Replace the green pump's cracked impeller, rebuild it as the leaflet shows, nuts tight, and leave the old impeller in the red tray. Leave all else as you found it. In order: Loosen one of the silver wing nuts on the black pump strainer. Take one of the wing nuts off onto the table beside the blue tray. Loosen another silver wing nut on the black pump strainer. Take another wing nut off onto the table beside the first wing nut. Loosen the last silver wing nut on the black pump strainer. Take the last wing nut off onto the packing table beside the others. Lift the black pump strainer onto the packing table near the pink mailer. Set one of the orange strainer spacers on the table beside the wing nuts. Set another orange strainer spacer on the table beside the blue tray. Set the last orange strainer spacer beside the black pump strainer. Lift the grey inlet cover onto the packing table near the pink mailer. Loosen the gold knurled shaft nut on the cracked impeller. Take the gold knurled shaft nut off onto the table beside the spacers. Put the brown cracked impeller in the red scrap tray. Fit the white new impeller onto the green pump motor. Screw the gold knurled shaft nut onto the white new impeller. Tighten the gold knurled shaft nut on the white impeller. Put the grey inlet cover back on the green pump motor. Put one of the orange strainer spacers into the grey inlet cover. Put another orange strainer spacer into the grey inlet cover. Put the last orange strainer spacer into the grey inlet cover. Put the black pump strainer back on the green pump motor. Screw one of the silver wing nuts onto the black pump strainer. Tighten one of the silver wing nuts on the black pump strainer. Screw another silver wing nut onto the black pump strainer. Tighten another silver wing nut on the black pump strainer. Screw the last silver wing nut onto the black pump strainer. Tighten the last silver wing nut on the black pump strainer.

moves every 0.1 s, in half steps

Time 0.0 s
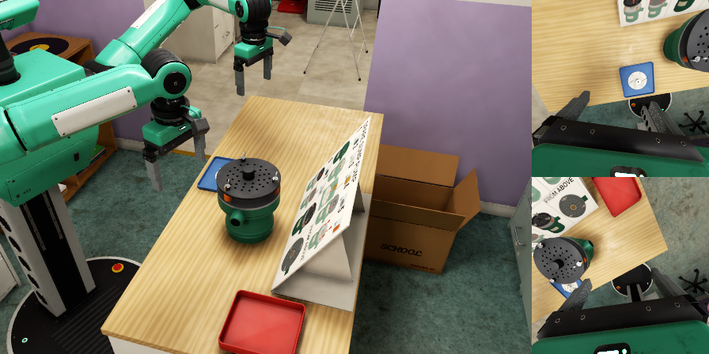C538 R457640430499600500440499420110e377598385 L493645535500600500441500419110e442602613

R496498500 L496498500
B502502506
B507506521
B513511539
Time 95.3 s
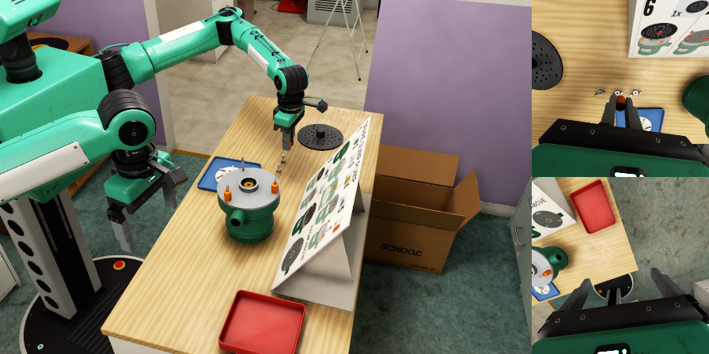C538 R450640391500600500455500411110e367606356 L520691527500600500456500410017e471629606

L542586560e496530514
L534584552e500528506
L522572532e502526502
L510554518e504520498
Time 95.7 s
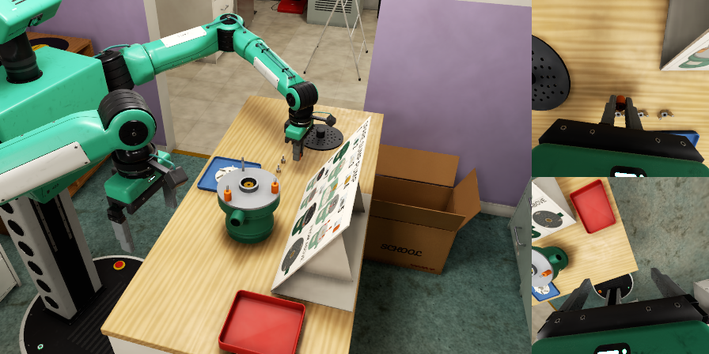C538 R450640392500600500455500411110e367606356 L527709538500600500456500410017e470635609

L502534506e506508492
L498522502e504504494
L498506498e504502494
L498502500e502504498
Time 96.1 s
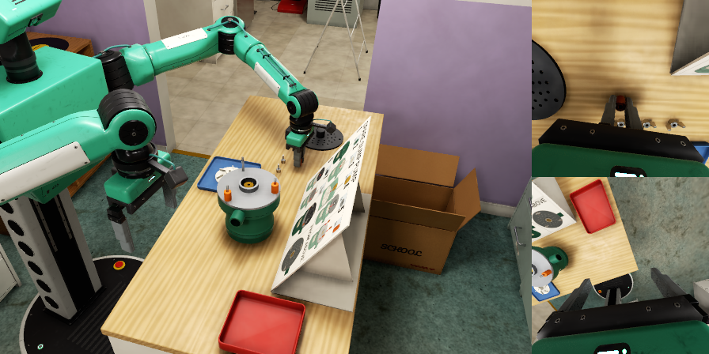C538 R450640391500600500455500411110e367606356 L528715539500600500456500410017e471637608

hold
hold
L498498500
hold
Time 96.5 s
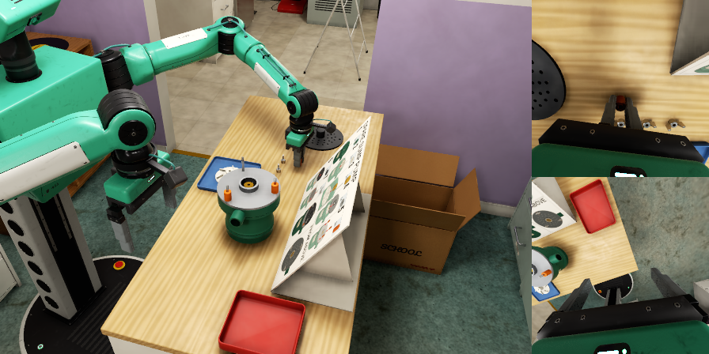C538 R450640391500600500455500411110e367606356 L528714539500600500456500410017e471637609

hold
hold
L498498500500500500520
hold
hold
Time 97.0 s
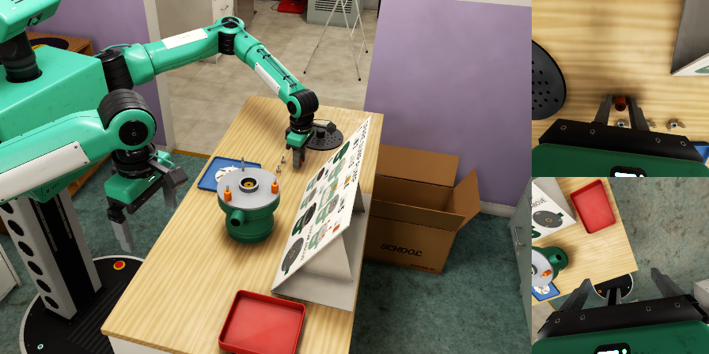C538 R450640391500600500455500411110e367606356 L528715539500600500456500410037e471637608

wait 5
L496498498
hold
hold
hold
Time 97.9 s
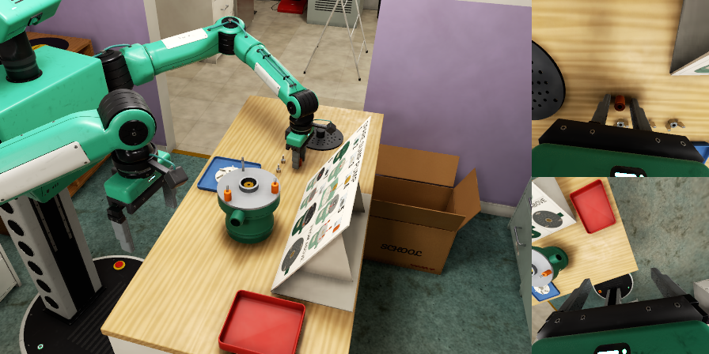C538 R450640391500600500455500411110e367606356 L528715539500600500456500410037e471637608

L498476500
L496452496
L488424484
L480408468500498498500
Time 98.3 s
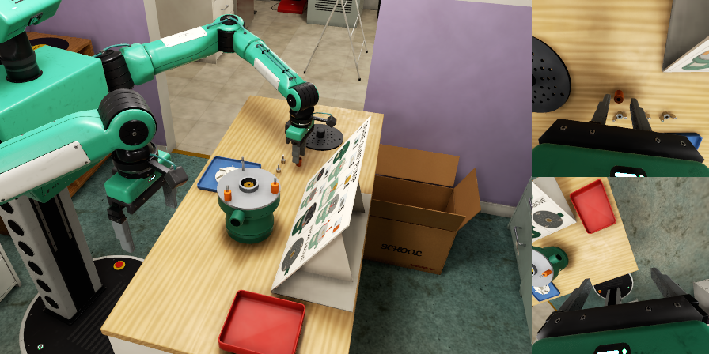C538 R450640392500600500455500411110e367606356 L527706537500600500456500410037e470635609

L468400446500494498500e510460476
L456402428500490500500e516456464
L452404416500488500500e518456458
L450408414500488500500e520456450
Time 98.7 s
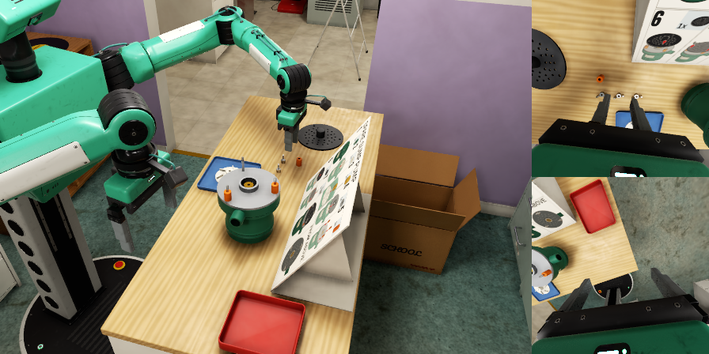C538 R450640391500600500455500411110e367606356 L519686524501600500462500408037e472626604

L448410414500488502500e520454444
L446414410500486502500e520454438
L441428404500484500500e522456428
L437444396500484500500e522458420
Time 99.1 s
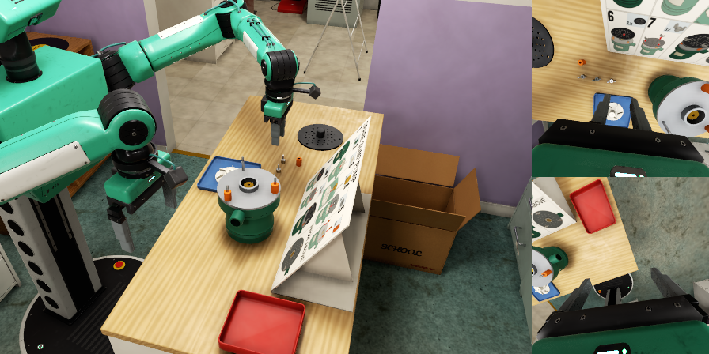C538 R450640391500600500455500411110e367606356 L508669505501600500471500404037e476617592

L435462390500486500500e520462416
L433476388498486500500e518466408
L431484386498486500500
L431488386498488500500
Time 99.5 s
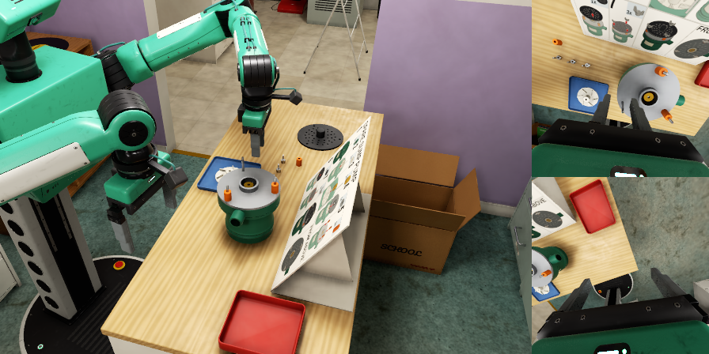C538 R450640391500600500455500411110e367606356 L495663482501600500481500402037e479609574

L433492390500490500500e507478394
L437492396500490500500e501480398
L448494416498492500500e498486416
L462500438
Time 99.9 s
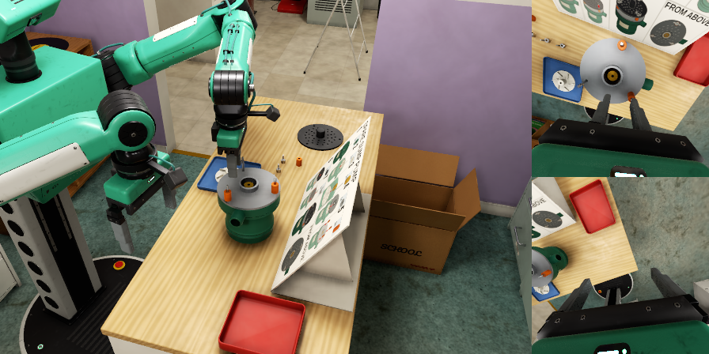C538 R450640391500600500455500410110e367606356 L482662461500600501488501401037e479605553

L478512464498498500500
L488520484
L496516498
hold
